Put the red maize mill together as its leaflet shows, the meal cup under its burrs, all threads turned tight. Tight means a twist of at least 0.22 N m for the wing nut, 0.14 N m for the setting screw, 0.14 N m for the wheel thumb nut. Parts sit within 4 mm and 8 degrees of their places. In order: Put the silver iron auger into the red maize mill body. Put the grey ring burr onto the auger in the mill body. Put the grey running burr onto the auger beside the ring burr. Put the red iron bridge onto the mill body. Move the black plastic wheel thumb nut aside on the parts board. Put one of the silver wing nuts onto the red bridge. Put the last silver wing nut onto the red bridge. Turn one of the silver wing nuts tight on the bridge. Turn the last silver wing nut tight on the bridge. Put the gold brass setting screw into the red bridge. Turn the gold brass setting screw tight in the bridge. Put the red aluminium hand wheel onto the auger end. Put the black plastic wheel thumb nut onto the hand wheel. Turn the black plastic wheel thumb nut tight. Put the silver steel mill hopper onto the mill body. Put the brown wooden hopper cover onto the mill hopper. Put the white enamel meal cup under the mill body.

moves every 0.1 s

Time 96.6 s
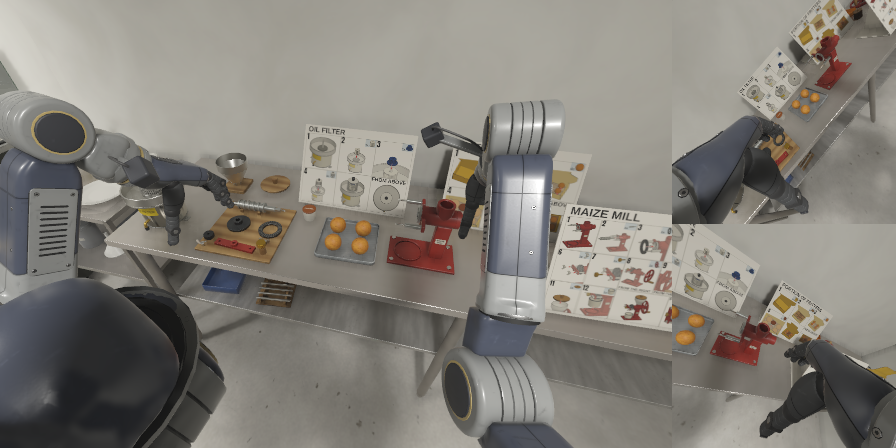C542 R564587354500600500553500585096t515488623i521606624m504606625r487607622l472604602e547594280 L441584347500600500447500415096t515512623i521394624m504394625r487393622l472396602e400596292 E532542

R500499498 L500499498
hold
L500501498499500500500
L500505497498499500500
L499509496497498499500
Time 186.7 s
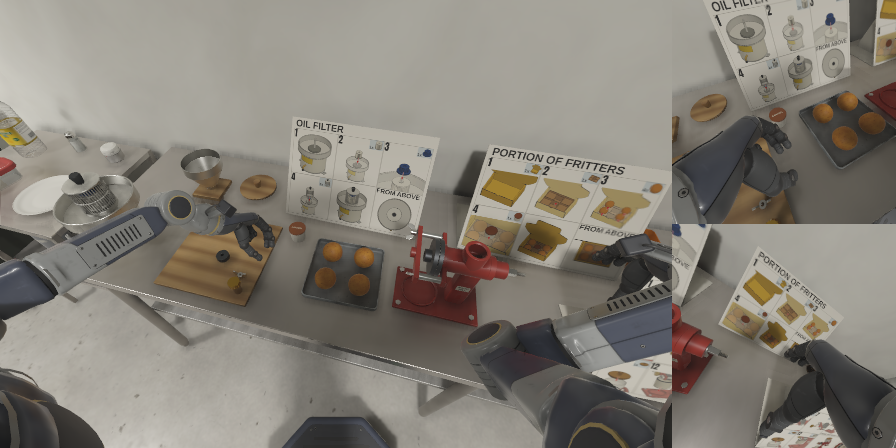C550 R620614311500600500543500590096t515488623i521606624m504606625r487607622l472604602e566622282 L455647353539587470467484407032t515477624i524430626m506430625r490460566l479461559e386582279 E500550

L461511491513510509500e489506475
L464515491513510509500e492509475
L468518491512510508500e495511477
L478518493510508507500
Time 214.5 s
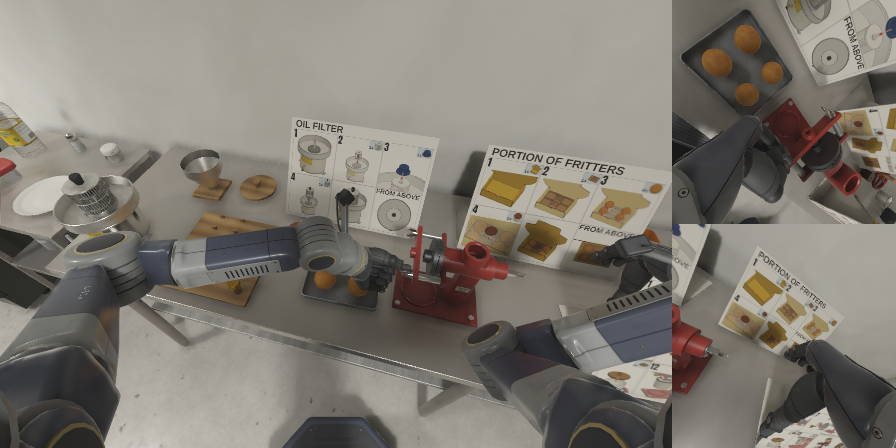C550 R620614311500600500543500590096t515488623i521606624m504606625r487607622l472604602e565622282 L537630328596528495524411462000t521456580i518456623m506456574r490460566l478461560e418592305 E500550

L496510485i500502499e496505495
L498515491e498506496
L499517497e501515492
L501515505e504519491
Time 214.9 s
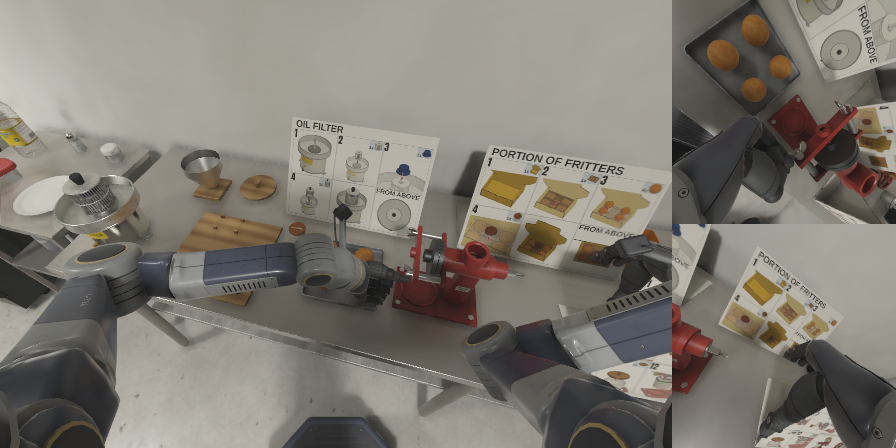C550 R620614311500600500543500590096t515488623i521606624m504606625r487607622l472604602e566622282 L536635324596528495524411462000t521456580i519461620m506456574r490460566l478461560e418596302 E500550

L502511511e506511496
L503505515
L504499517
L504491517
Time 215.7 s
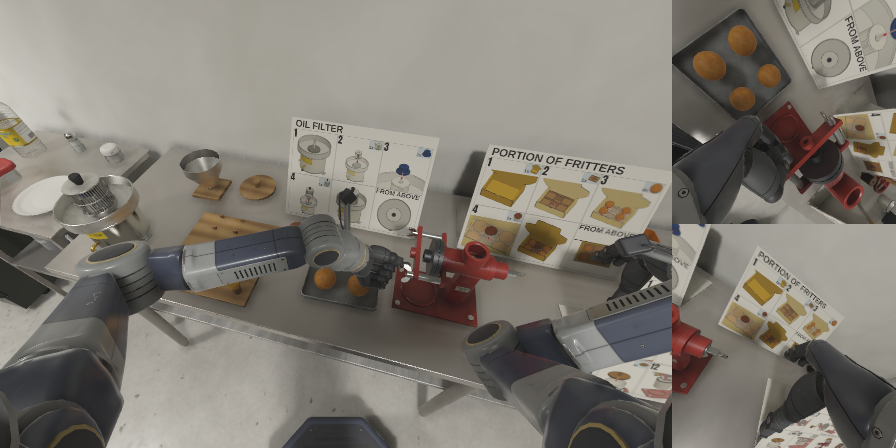C550 R619614311500600500543500590096t515488623i521606624m504606625r487607622l472604602e565622282 L537632331596528495524411462000t521456580i517453624m506456574r490460566l478461560e420595304 E500550

L496490484
L496497482i501507497
L496503483i501507497
L496509487i501505497
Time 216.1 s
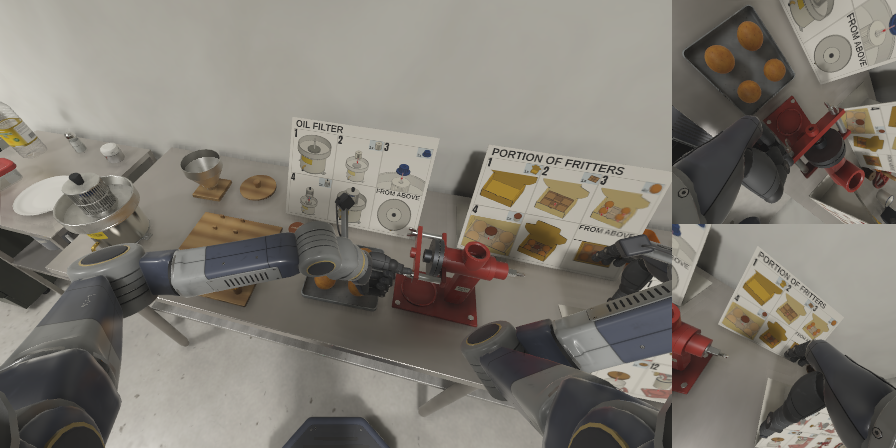C550 R620614311500600500543500590096t515488623i521606624m504606625r487607622l472604602e566622282 L536630325596528495524411462000t521456580i519460621m506456574r490460566l478461560e419596302 E500550

L497514491e498505496
L499515497
L501515502i499497502
L501509502i498492504
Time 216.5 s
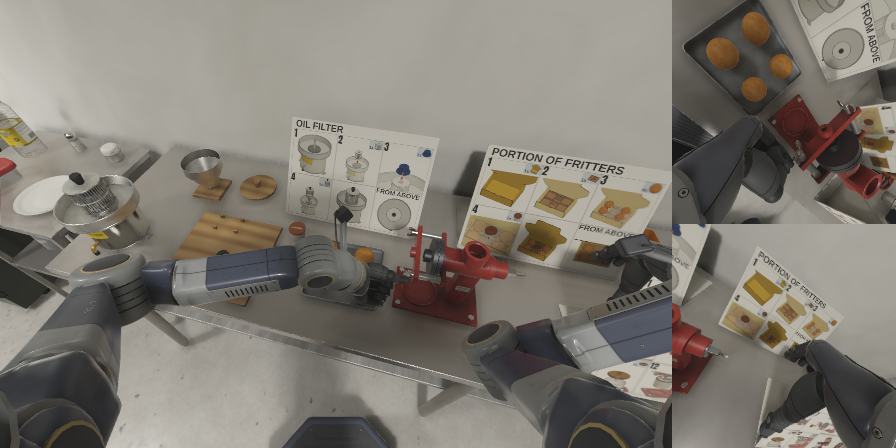C550 R620614311500600500543500590096t515488623i521606624m504606625r487607622l472604602e566622282 L536636324596528495524411462000t521456580i519462620m506456574r490460566l478461560e418599301 E500550

Li498492504
Li499493503
hold
Li500500501
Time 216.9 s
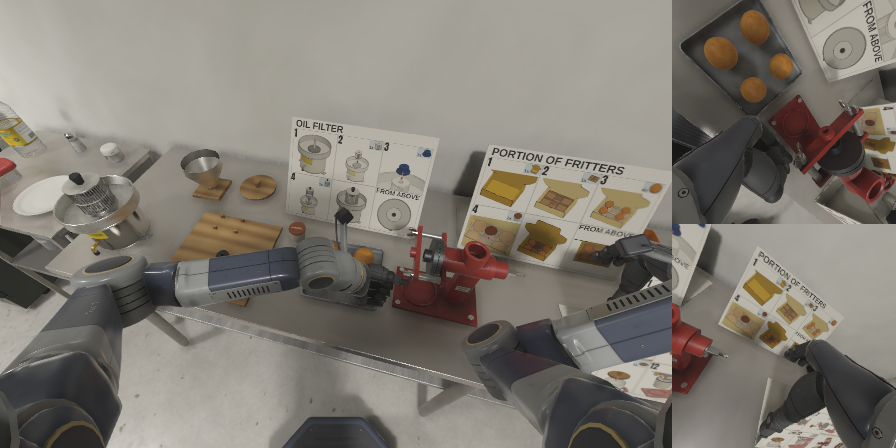C550 R620614311500600500543500590096t515488623i521606624m504606625r487607622l472604602e566622282 L536637324596528495524411462000t521456580i517452624m506456574r490460566l478461560e418599300 E500550

L500502502i500500501
L501504505
L502504507
L502502507
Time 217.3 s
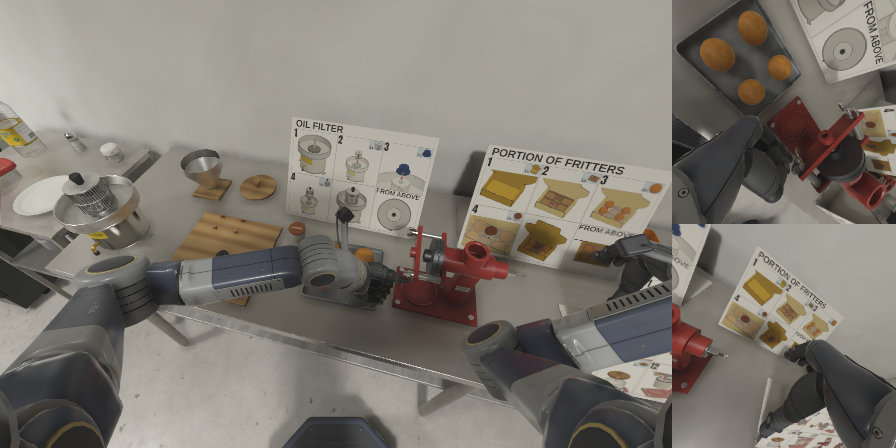C550 R620614311500600500543500590096t515488623i521606624m504606625r487607622l472604602e566622282 L537639326596528495524411462000t521456580i518452624m506456574r490460566l478461560e419599301 E500550

L502499506
L501497506
L501496506
L501496506
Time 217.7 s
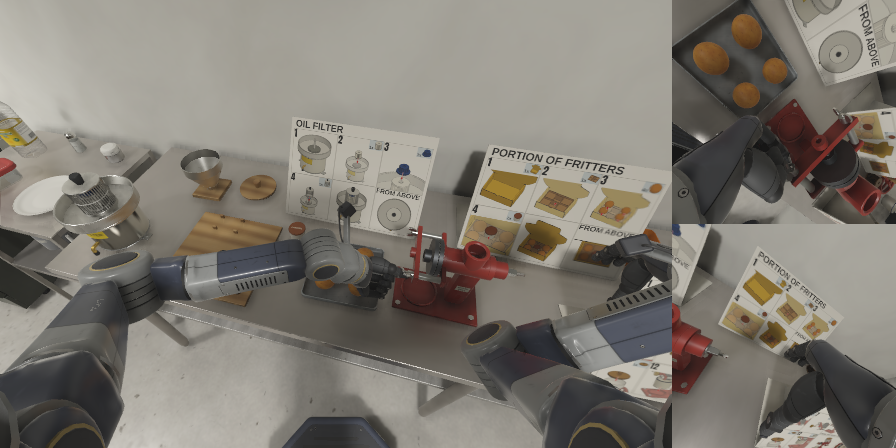C550 R620614311500600500543500590096t515488623i521606624m504606625r487607622l472604602e566622282 L538638329596528495524411462000t521456580i517452624m506456574r490460566l478461560e421598302 E500550

Li499497501e502494504
L500498502
Li499498501
Li500499501
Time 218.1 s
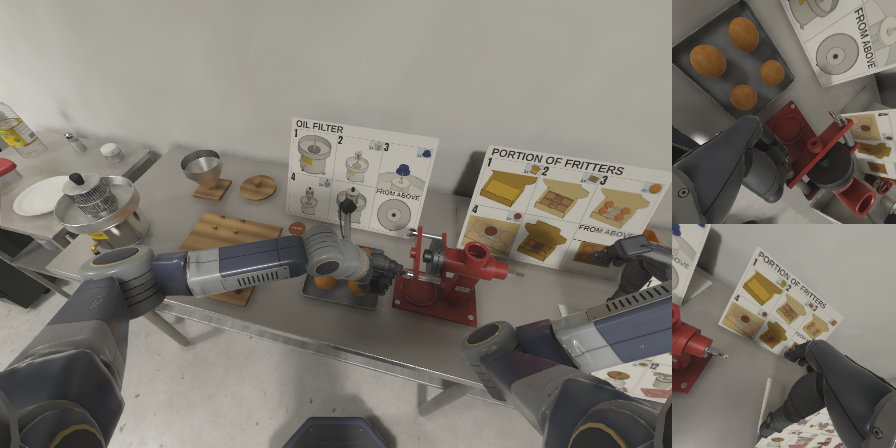C550 R620614311500600500543500590096t515488623i521606624m504606625r487607622l472604602e565622282 L538638331596528495524411462000t521456580i517448626m506456574r490460566l478461560e421597303 E500550

hold
L499498501i501504499
L500496503i501505498
L500494504i501505498
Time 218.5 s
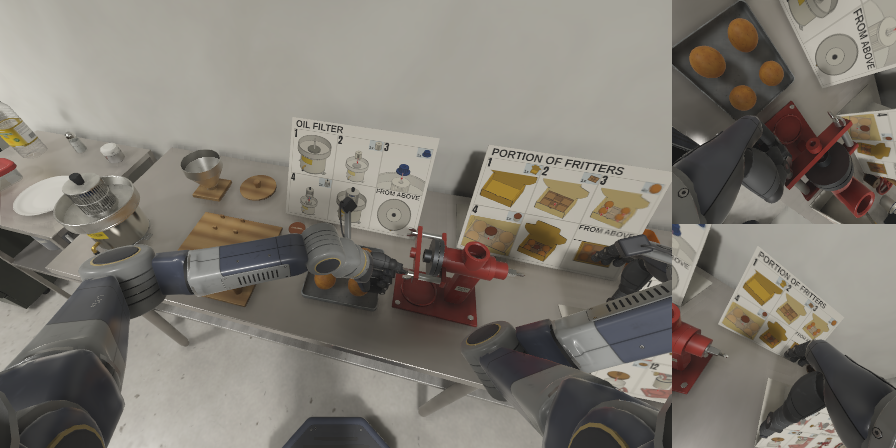C550 R620614311500600500543500590096t515488623i521606624m504606625r487607622l472604602e565622282 L538637331596528495524411462000t521456580i517450625m506456574r490460566l478461560e421597303 E500550

L500493503
L499492501i499500500
L499491499
L499491497
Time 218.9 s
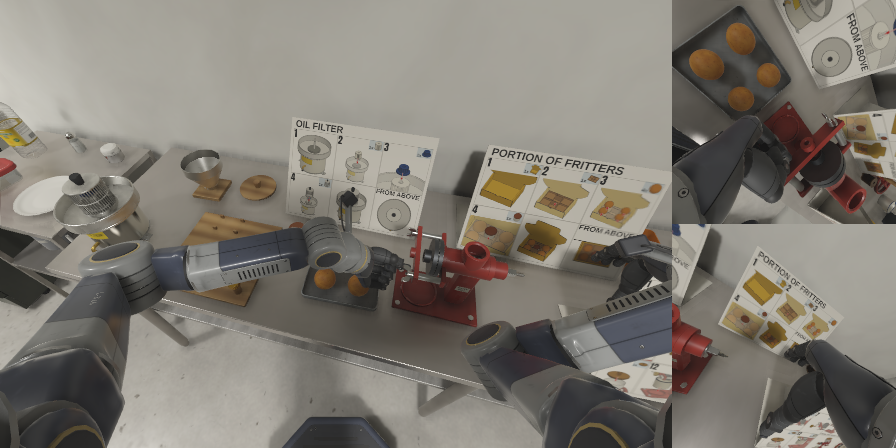C550 R620614311500600500543500590096t515488623i521606624m504606625r487607622l472604602e565622282 L538635332596528495524411462000t521456580i517449625m506456574r490460566l478461560e421595304 E500550

L499492497i500503499
L499492497
L499492497i501504499
L499494497i501505498
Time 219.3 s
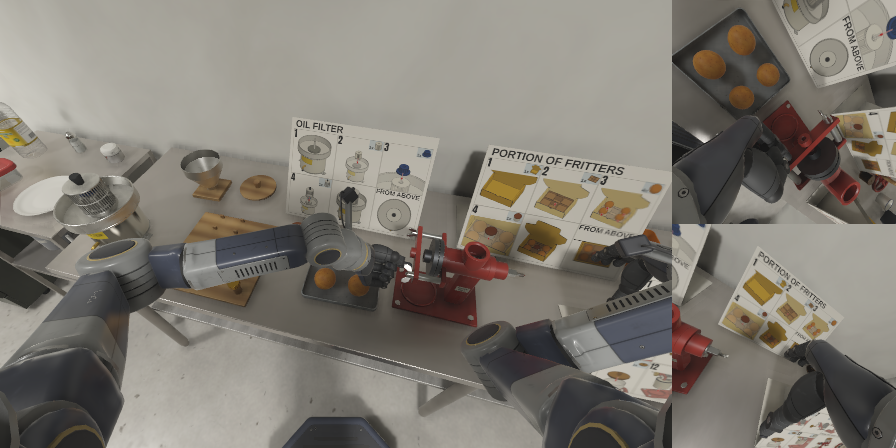C550 R620614311500600500543500590096t515488623i521606624m504606625r487607622l472604602e565622282 L538631332596528495524411462000t521456580i516447626m506456574r490460566l478461560e421595304 E500550

L499497498i501507498
Li501508497
hold
Li501509497
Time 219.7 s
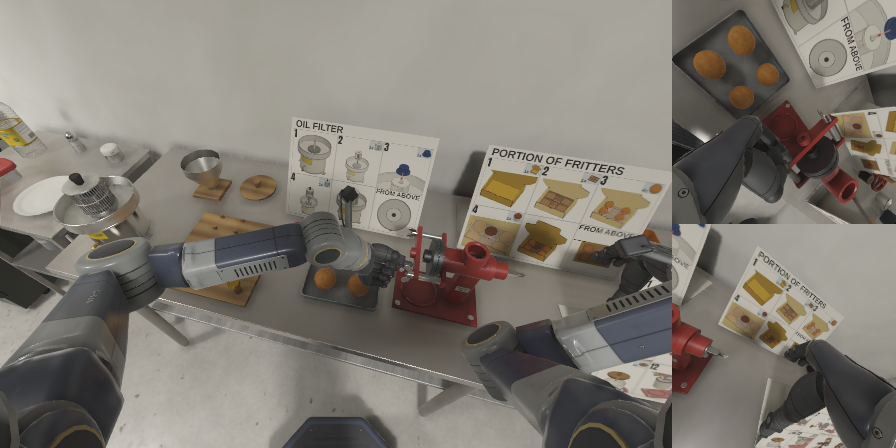C550 R620614311500600500543500590096t515488623i521606624m504606625r487607622l472604602e565622282 L538631332596528495524411462000t521456580i517451625m506456574r490460566l478461560e421594304 E500550

Li501509497
L498498496
L497495493i501506497
L497496490i501505498e497497501
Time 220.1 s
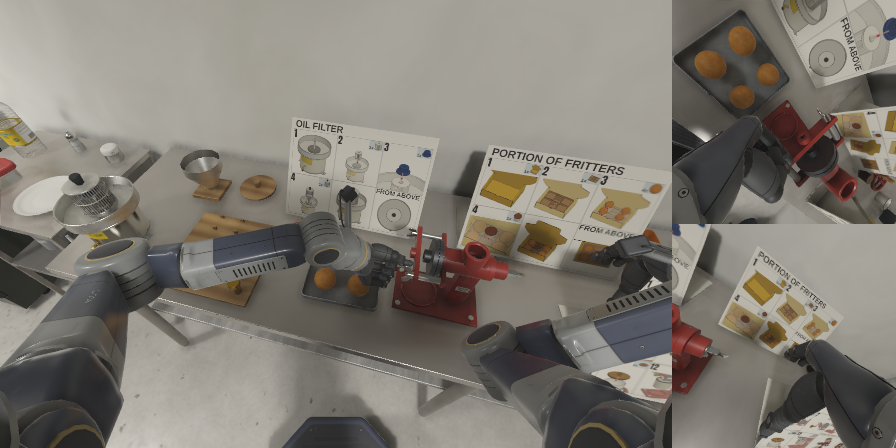C550 R620614311500600500543500590096t515488623i521606624m504606625r487607622l472604602e565622281 L538630331596528495524411462000t521456580i518458622m506456574r490460566l478461560e421594304 E500550

L497498489
L497500487i500500499
L496501486i500501499
L497501487
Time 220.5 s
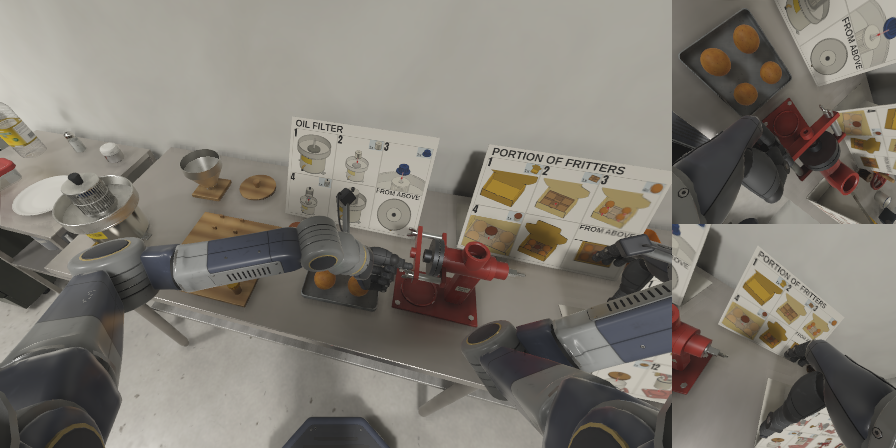C550 R620614311500600500543500590096t515488623i521606624m504606625r487607622l472604602e565622281 L537629327596528496524411462000t521456580i519460621m506456574r490460566l478461560e419594303 E500550

Li499498501
Li499497501
Li499497502
Li499497502
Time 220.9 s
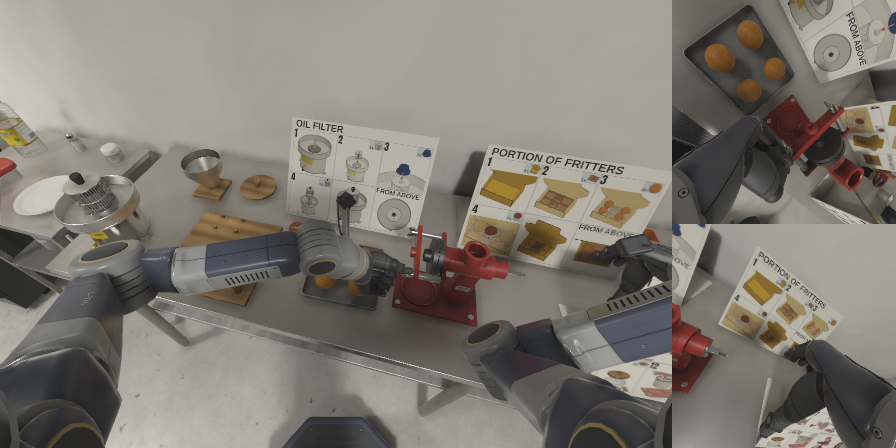C550 R620614311500600500543500590096t515488623i521606624m504606625r487607622l472604602e566622282 L537629326596528495524411462000t521456580i518458622m506456574r490460566l478461560e419595304 E500550

Li499496502
L498501499i499495502
L497504495i499495502
L497507492i499494502
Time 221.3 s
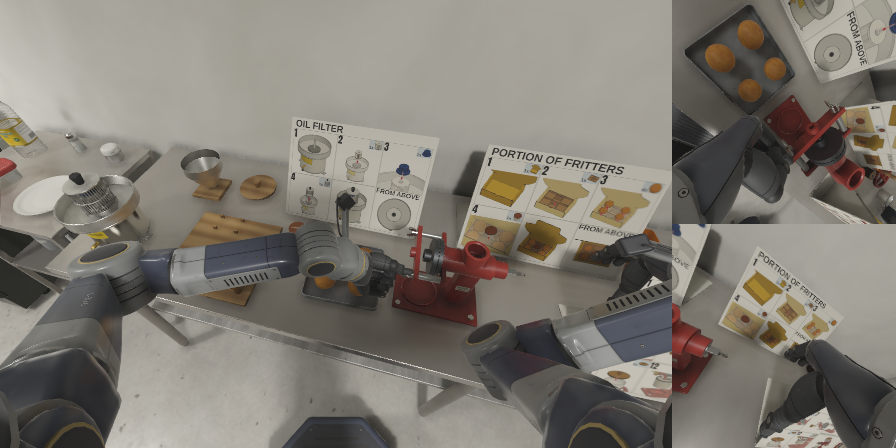C550 R620614311500600500543500590096t515488623i521606624m504606625r487607622l472604602e566622282 L536630325596528495524411462000t521456580i517454624m506456574r490460566l478461560e419595303 E500550

L498507493
L499506496i500499500
L499506498
L499507498e500500499
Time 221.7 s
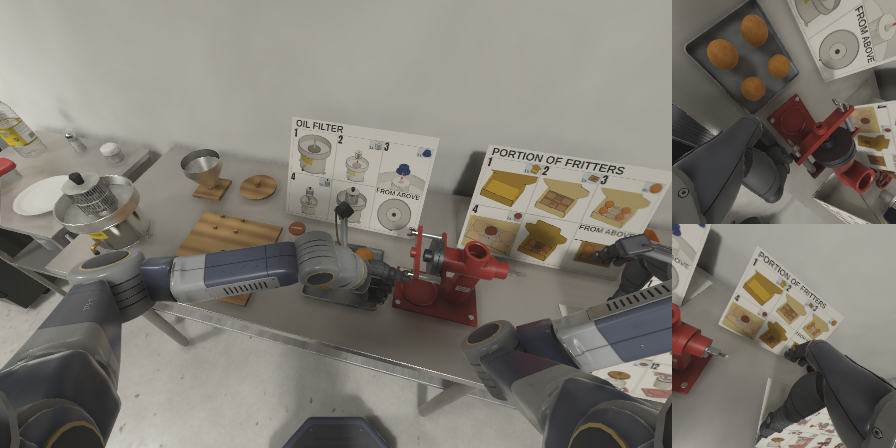C550 R620614311500600500543500590096t515488623i521606624m504606625r487607622l472604602e566622282 L536633323596528495524411462000t521456580i517453624m506456574r490460566l478461560e418597301 E500550

L499507498i500498501
L499506498i500498501
hold
hold
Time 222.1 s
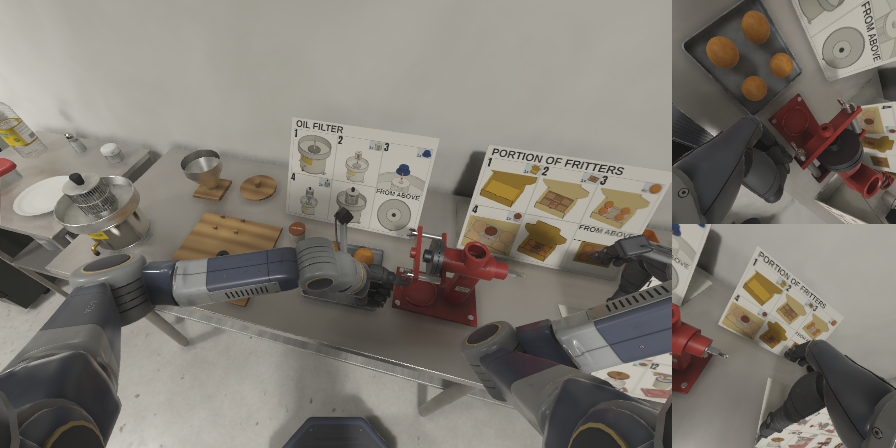C550 R620614311500600500543500590096t515488623i521606624m504606625r487607622l472604602e565622282 L536636323596528495524411462000t521456580i518452625m506456574r490460566l478461560e418598301 E500550

L499500500
L500502501
L500504502
L500505503
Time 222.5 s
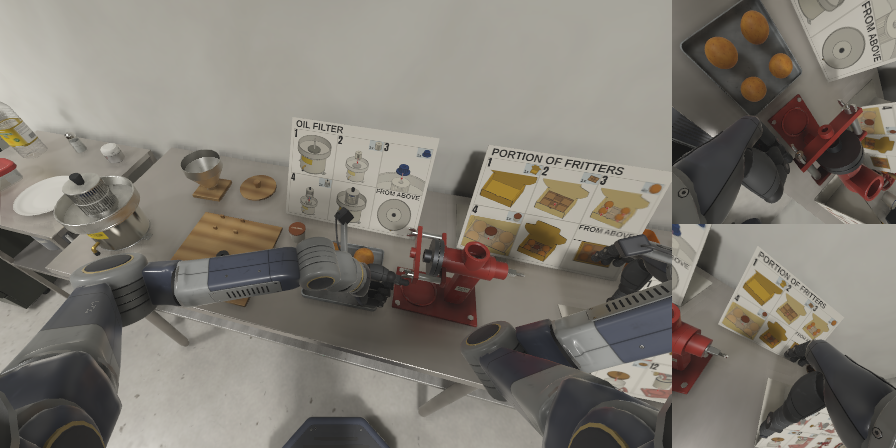C550 R620614311500600500543500590096t515488623i521606624m504606625r487607622l472604602e565622282 L536637324596528495524411462000t521456580i518452625m506456574r490460566l478461560e418599301 E500550

L500505504
L501503506
L502500508
L503499508
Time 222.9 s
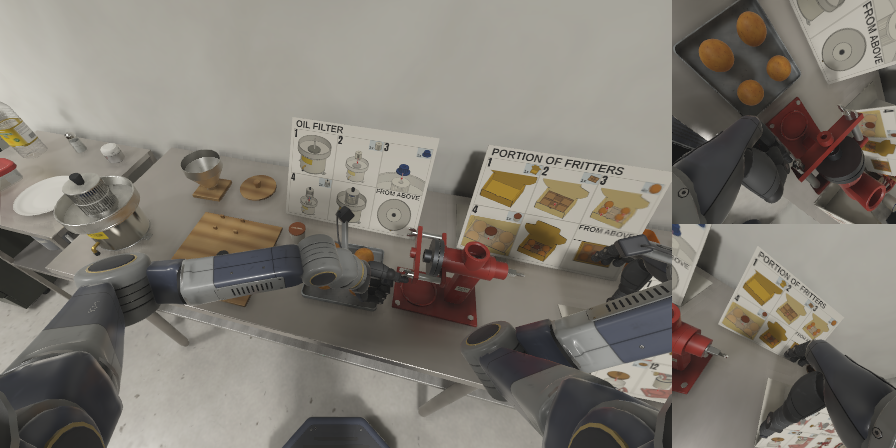C550 R620614311500600500543500590096t515488623i521606624m504606625r487607622l472604602e565622282 L537639326596528495524411462000t521456580i518452625m506456574r490460566l478461560e420599301 E500550

L502499509
L502499509i499499500
Li499498501
hold
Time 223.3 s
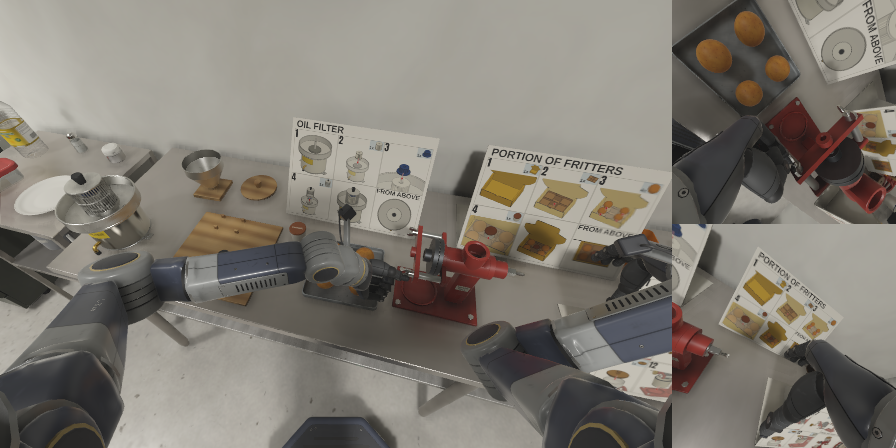C550 R620614312500600500543500590096t515488623i521606624m504606625r487607622l472604602e566622283 L538639328596528494524411462000t521456580i518454624m506456574r490460566l478461560e421599303 E500550

Li499497501
hold
L501498506i499496501
L498497499e496497501
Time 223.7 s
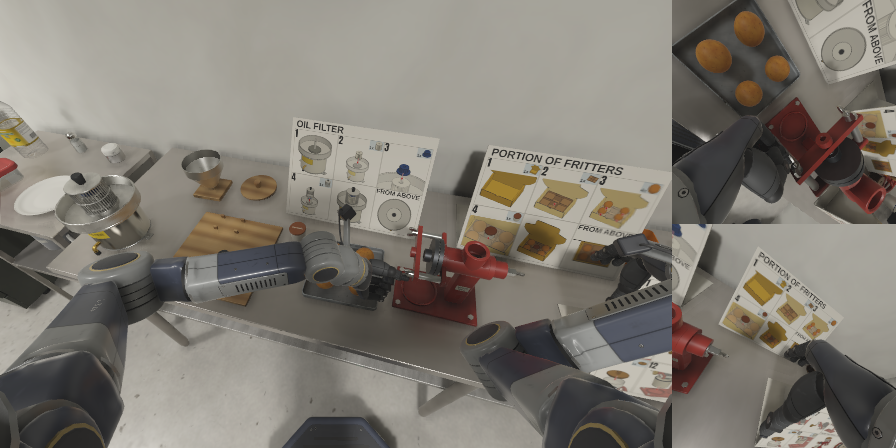C550 R620614312500600500543500590096t515488623i521606624m504606625r487607622l472604602e566622283 L538639328596528494524411462000t521456580i518454624m506456574r490460566l478461560e421599302 E500550

L492496490i499495501e490499496
L482495489i499495501e481499491
L471493494i499497501e474495488
L469491498i500498501e474492489
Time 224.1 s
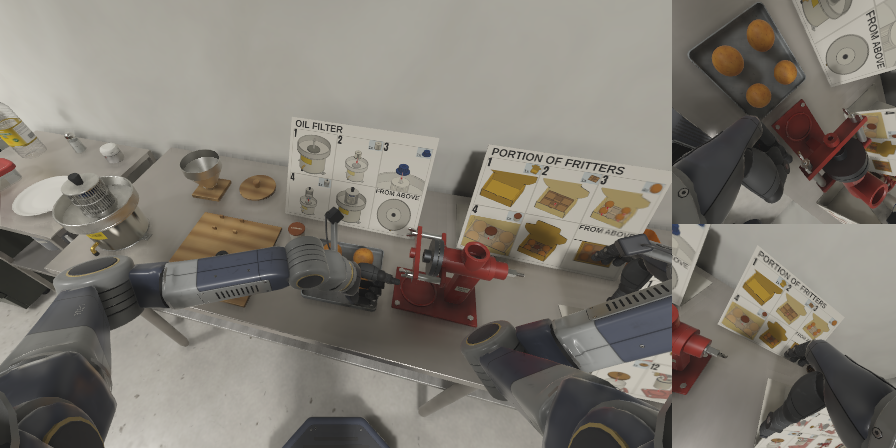C550 R619614311500600500543500590096t515488623i521606624m504606625r487607622l472604602e565622282 L530637325596528495524411462000t521456580i517452625m506456574r490460566l478461560e412597298 E500550

L475490497i500499500e479492491
L486493497i500501500
hold
hold
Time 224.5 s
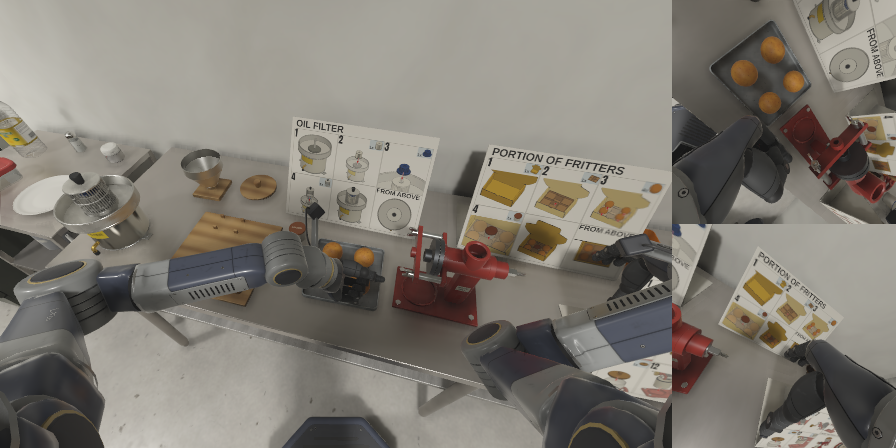C550 R620614311500600500543500590096t515488623i521606624m504606625r487607622l472604602e566622282 L523634325596528495524411462000t521456580i517452625m506456574r490460566l478461560e407595296 E500550

hold
L500499499
Lt500500504i500495501m500500502
Lt498504523i499479505m500498516
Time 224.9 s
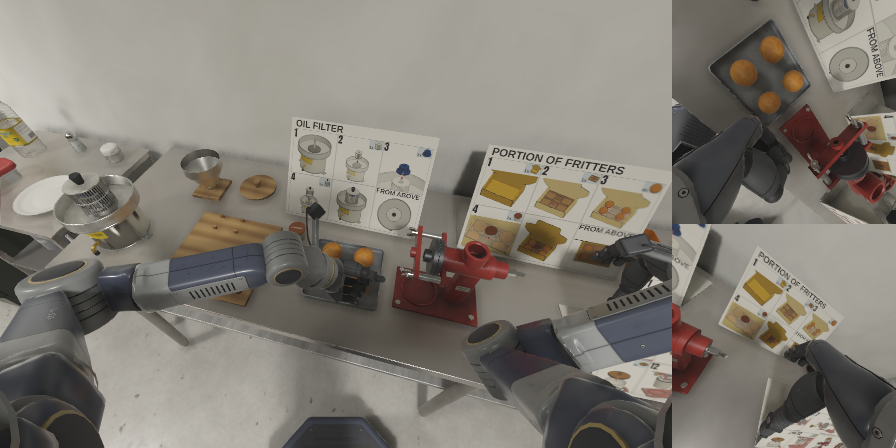C550 R620614311500600500543500590096t515488623i521606624m504606625r487607622l472604602e566622282 L523634325596528495524411462000t521456583i517449625m506456576r490460566l478461560e407595296 E500550

Lt496524540i501464504m499484537
Lt495548537i503453499m500453546l501500500
Lt496550518i506468497m501443531
Lt498531503i506478496m502460511
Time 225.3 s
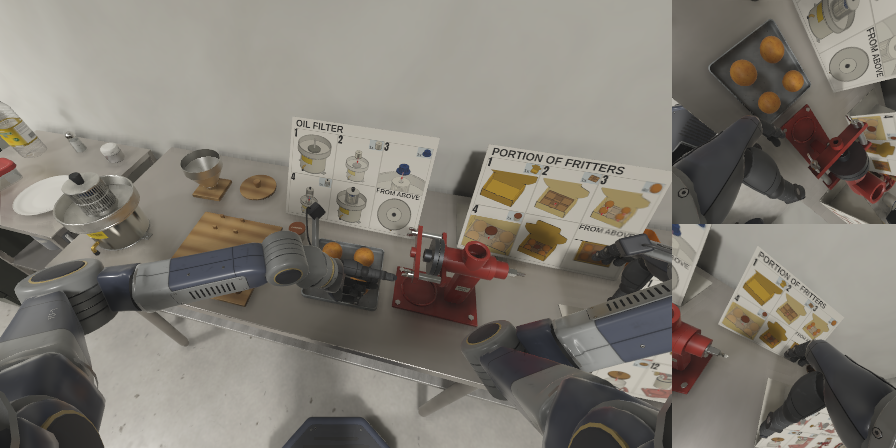C550 R620614311500600500543500590096t515488623i521606624m504606625r487607622l472604602e566622282 L523634325596528495524411462086t516504625i521401626m506406626r490460566l478461560e407595296 E500550

Lt499514497m501479500
Lt500505499m500492500
hold
L499499499t500495501i500501500m500502500
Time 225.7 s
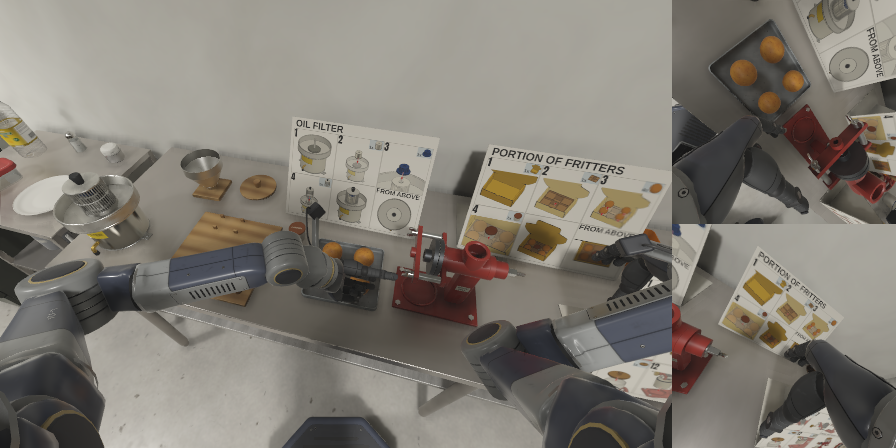C550 R620614311500600500543500590096t515488623i521606624m504606625r487607622l472604602e566622282 L523634325596528495524411462096t515512623i524396625m506393625r490460566l479461560e407595296 E500550

L491500500502502503500t500487501i500510500m500511500
L481501502504505507500t500486501i500510500m500512500
L472502504505507510500t500487500i500508499m500512500e487478502
L467503505506508513500t500488500i500509499m500512500e485473502
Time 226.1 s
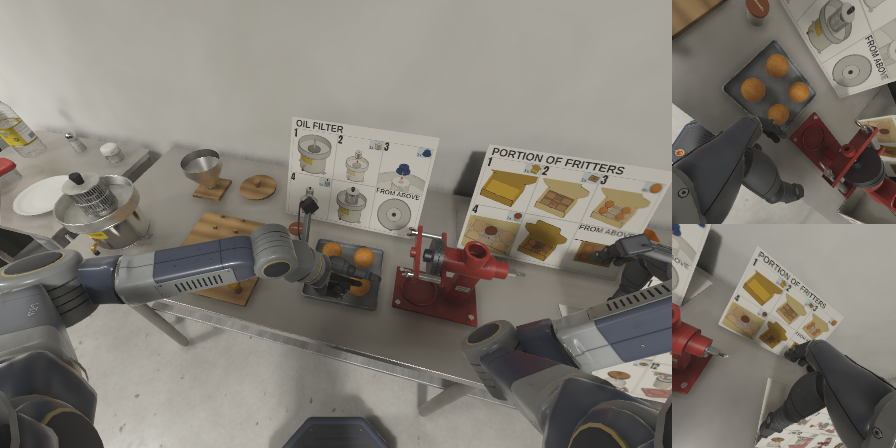C550 R620614311500600500543500590096t515488623i521606624m504606625r487607622l472604602e566622282 L514636326591540490531417454072t515495624i523409625m506408625r490460566l479461560e403590296 E500550

L465503505507509514500t500487500i500512500m500512500e486473501
L464503505508509514500t500493500i500512500m500512500e485475498
L464503506508509514500t500496500i500505500m500507500e486476497
L465503506507509514500t500497500i500505500m500505500e488477497
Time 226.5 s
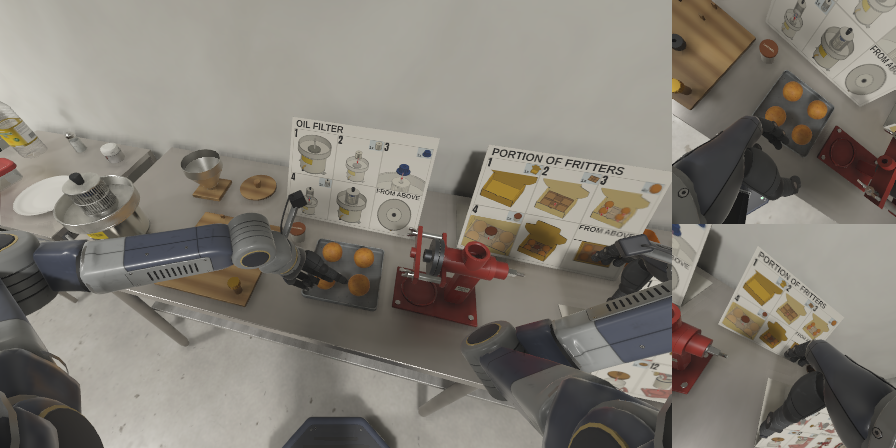C550 R620614311500600500543500590096t515488623i521606624m504606625r487607622l472604602e566622282 L498638329579559484540430440050t515486624i523421625m506421625r490460566l479461560e396579295 E500550

L465503506507509514500i500504500m500504500e490478497
L466503506507509514500t500497500e491478497
L465504506507508514500t500495499i500502499m500503499r500500499l500500499e492480496
L465504505508508514500t499500500i500501500m500501500r500501500l501500500e491481494
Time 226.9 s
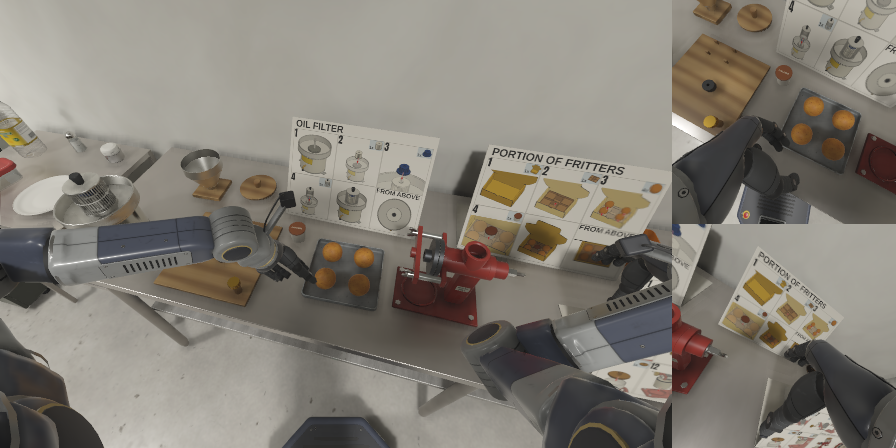C550 R620614311500600500543500590096t515488623i521606624m504606625r487607622l472604602e566622282 L482641332562576482545447428041t515481624i523425625m506425625r490460566l478461559e392569293 E500550

L465504505508509514500t499500500r500501500e493483494
L466503505507509514500t500501500m500499500r500500501e494482495
L466504505507509514500r500499500e494485494
L466504504507509514500e493485493
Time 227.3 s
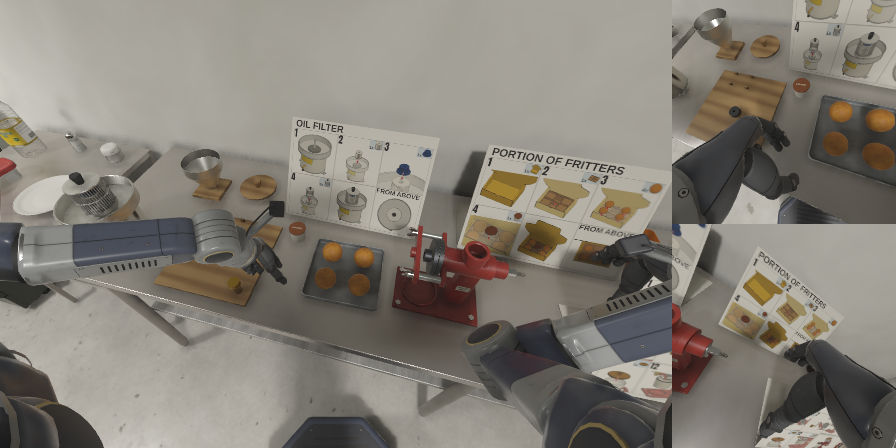C550 R620614311500600500543500590096t515488623i521606624m504606625r487607622l472604602e566622282 L466643335542589484543465417042t515482624i523425625m506425625r490460566l479461560e389562290 E500550

L466504504507509514500e494486493
L466504504508509514500e495488493
L466505504508508514500e495490493
L466506503507508513500e495492492
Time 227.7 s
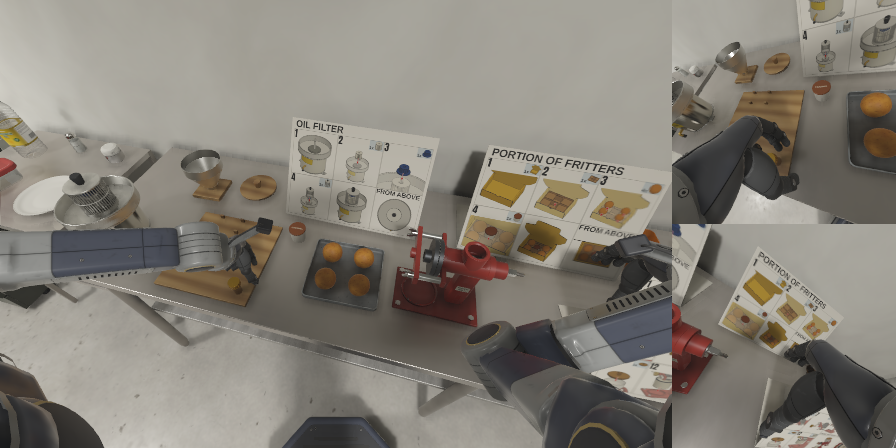C550 R620614311500600500543500590096t515488623i521606624m504606625r487607622l472604602e566622282 L450646337521597491537483409042t515482624i523425625m506425625r490460566l479461560e386556287 E500550

L467507503507508513500e495496492
L469508503507508513500e495497493
L476510501506507511500
L484510500504505508500
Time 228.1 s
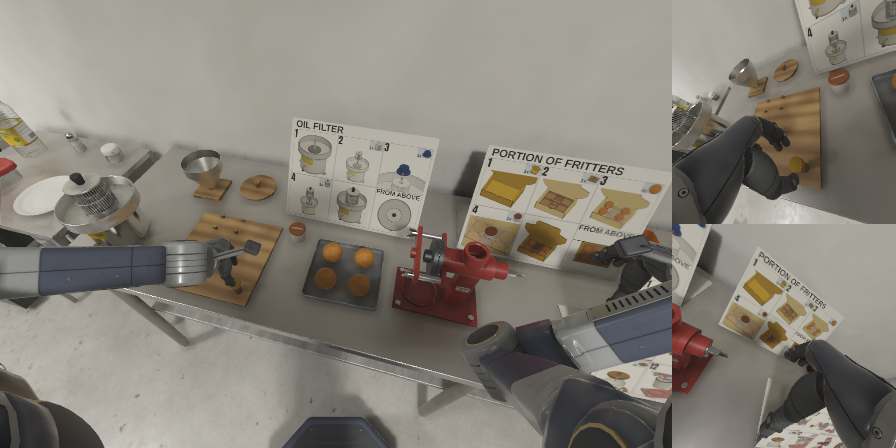C550 R620614311500600500543500590096t515488623i521606624m504606625r487607622l472604602e566622282 L437650339503600498528498404042t515482624i523425625m506425625r490460566l479461560e384556283 E500550

L492507500503503505500
hold
hold
hold
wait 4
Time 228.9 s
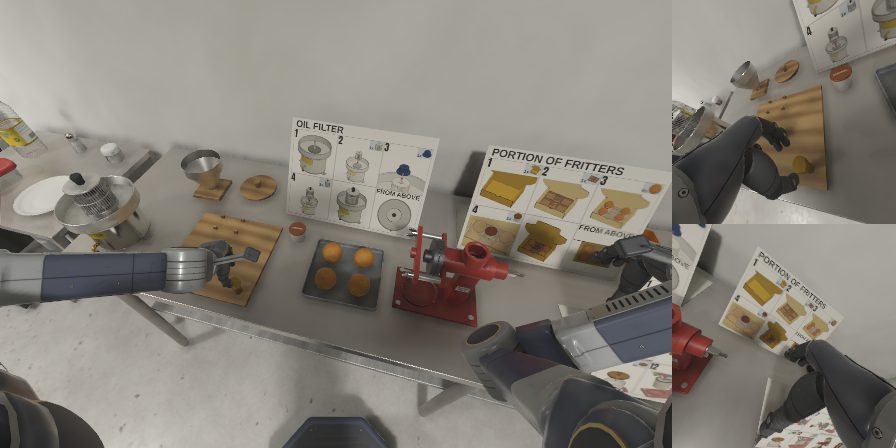C550 R620614311500600500543500590096t515488623i521606624m504606625r487607622l472604602e566622282 L436651339500600500526500403042t515482624i523425625m506425625r490460566l479461560e384557283 E500550

L501512499
L501524499e503519505
L500526499
L500522499
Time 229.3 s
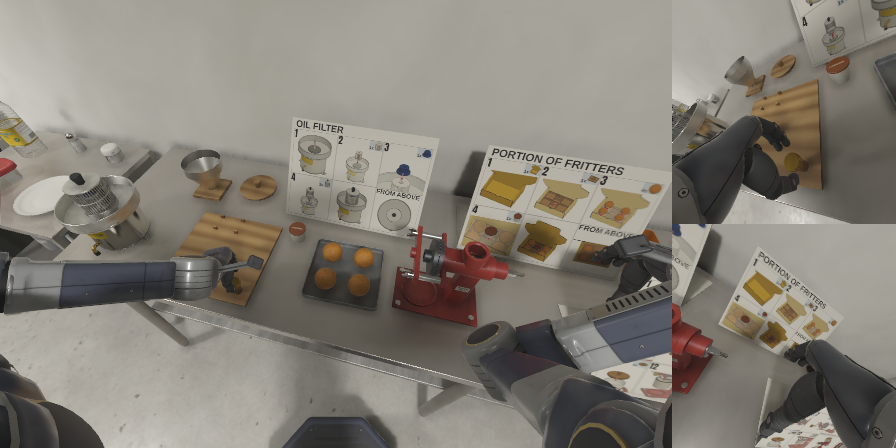C550 R620614311500600500543500590096t515488623i521606624m504606625r487607622l472604602e566622282 L436658339500600500526500403042t515482624i523425625m506425625r490460566l479461560e385564284 E500550

L500512498
L500503498
hold
Lt500496500i500504500m500504500
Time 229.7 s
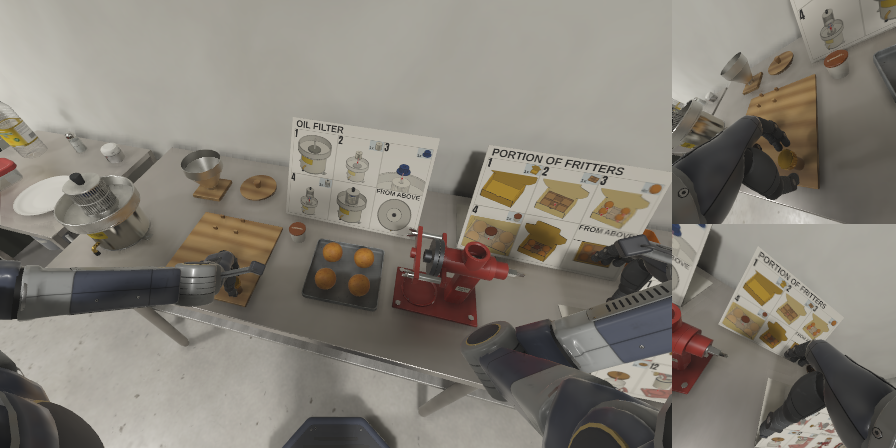C550 R620614311500600500543500590096t515488623i521606624m504606625r487607622l472604602e566622282 L436663339500600500526500403042t515482624i523425625m506425625r490460566l479461560e385567284 E500550

Lt500489500i500512500m500511500
Lt500489500i500512500m500511500
Lt500490500i500511500m500511500
Lt500500501i500501500m501500500
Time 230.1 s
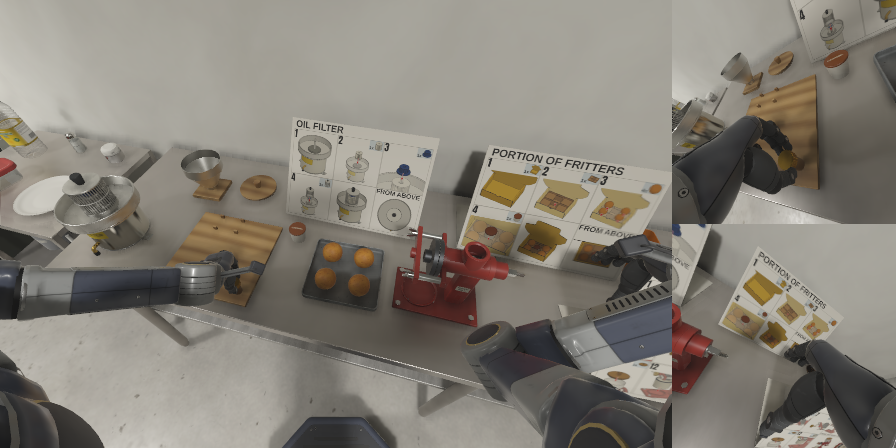C550 R620614311500600500543500590096t515488623i521606624m504606625r487607622l472604602e566622282 L436662339500600500526500403023t515474625i524436626m506435626r490460566l479461560e385567284 E500550

Lt501489497i499506498m500504498r500500499l500500499
Lt503476491i498511495m499510495r500500497l500500497
Lt504467486i498516494m499515493
Lt504469487i498517494r500500497l501500497
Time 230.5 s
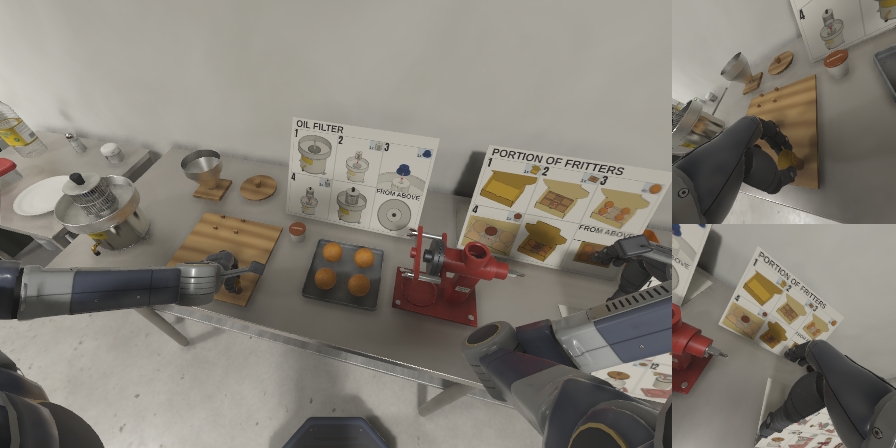C550 R620614311500600500543500590096t515488623i521606624m504606625r487607622l472604602e566622282 L436663339500600500526500403020t515471624i524436625m506435625r490460564l479461557e385567284 E500550

Lt503469487i497519493m500517493r500500497l501499497
Lr500500497
Li496518494m499517493r500500497l500500498
Lr500500497l500500498
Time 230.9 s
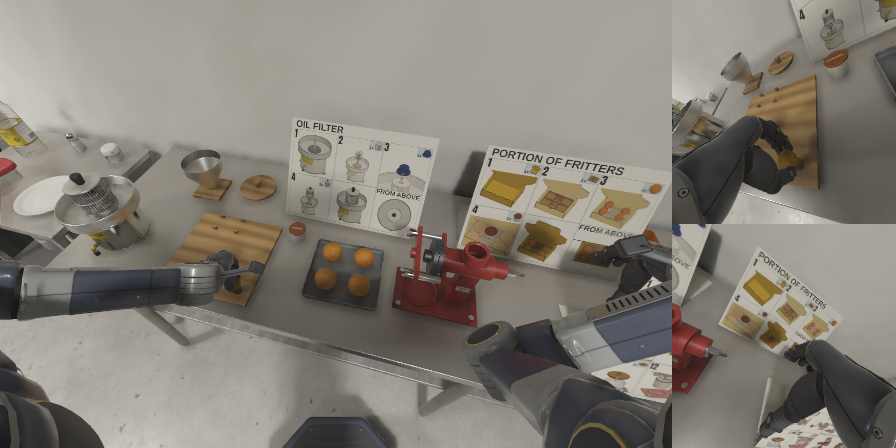C550 R620614311500600500543500590096t515488623i521606624m504606625r487607622l472604602e566622282 L436663339500600500526500403020t515471624i525437625m507435625r490460560l479460554e385567284 E500550

L500497499
L500485499
L501472500499499500500r499499498l500499499e499475502
L504468500496497498500e503468505
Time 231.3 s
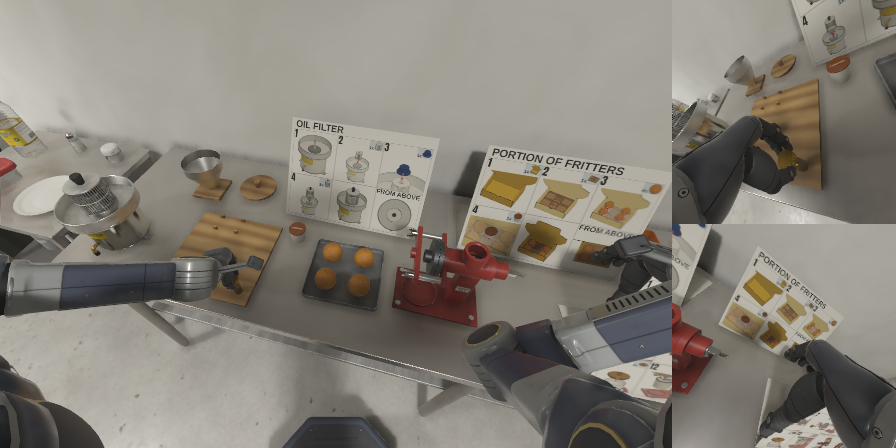C550 R620614311500600500543500590096t515488623i521606624m504606625r487607622l472604602e566622282 L436658339500600500526500404020t515471624i524437626m506435625r490460558l479460553e385562284 E500550

L508470501493495496500e507470508
L517477504490492494500r500499499l500499499e510478513
L524484506488490492500e514487518
L528489506487489491500e516494520
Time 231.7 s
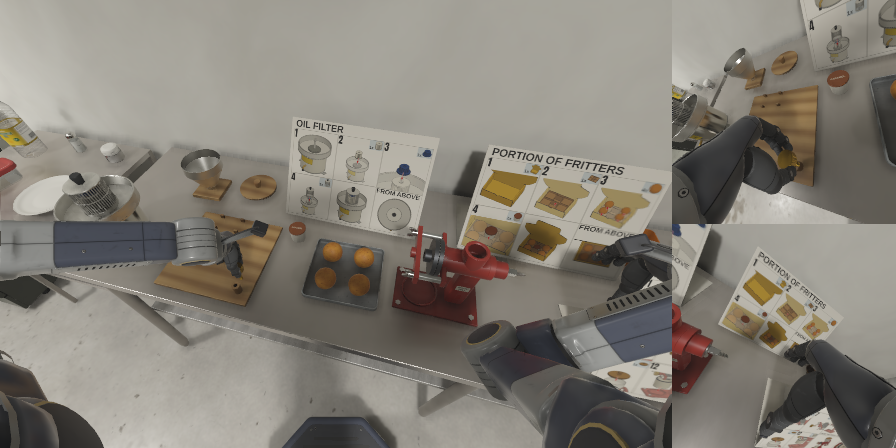C550 R620614311500600500543500590096t515488623i521606624m504606625r487607622l472604602e566622282 L442647340508599489535487407020t515471624i524437626m506435625r490459557l478459551e389552289 E500550

L529491505486489491500r500498499
L529493505486489492500
L529494504487489492500
L529494503487489491500
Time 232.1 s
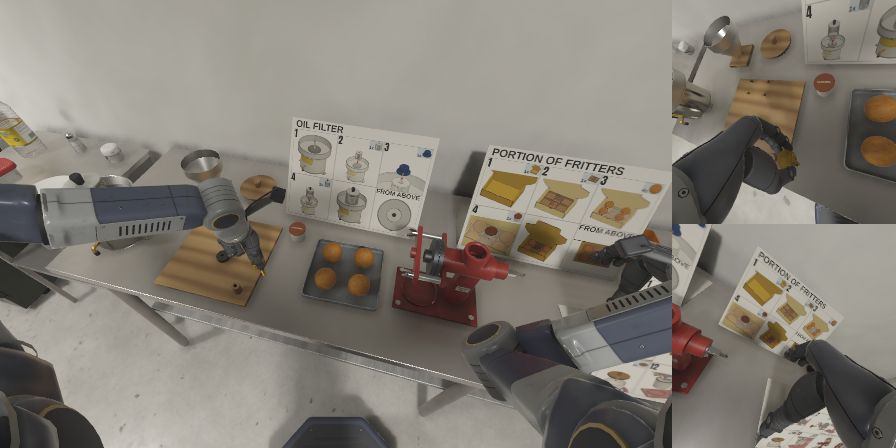C550 R620614311500600500543500590096t515488623i521606624m504606625r487607622l472604602e566622282 L455643342523593471547463419020t515471624i524436626m506435625r490457556l478458551e395554297 E500550

L529494504486489491500e517510516
L529495504486489491500e518511516
L529495504487490492500e516515514
L529496503487490492500e517514513
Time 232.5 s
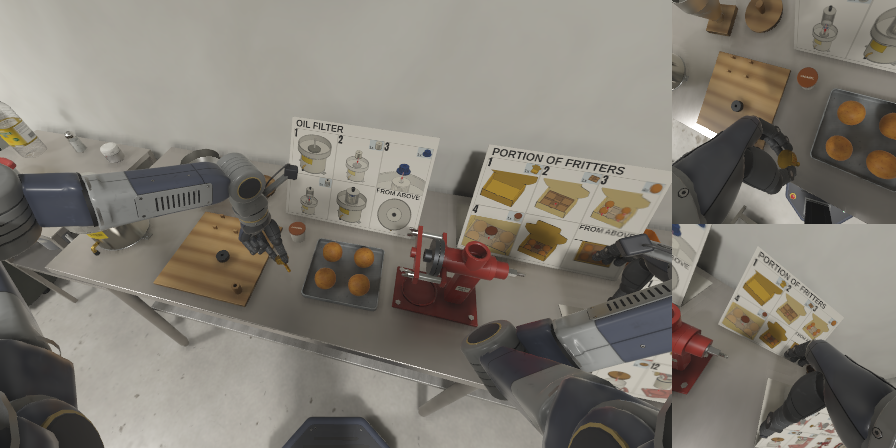C550 R620614311500600500543500590096t515488623i521606624m504606625r487607622l472604602e566622282 L469640344541581458552442438020t515471624i524436626m506435625r490457556l478458551e403559303 E500550

L529497502487489491500e519515513
L529496503487489491500e519515512
L528496503487489492500e518515510
L528497502487489492500e518516509
